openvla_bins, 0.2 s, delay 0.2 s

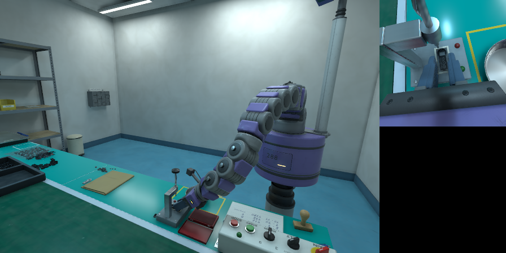R -44 321 749, -67 56 49, 46 -19 86, 23. Base. Camera 520, 1 -98 -21

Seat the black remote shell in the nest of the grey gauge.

145 108 115 127 128 128 47 128 128 128
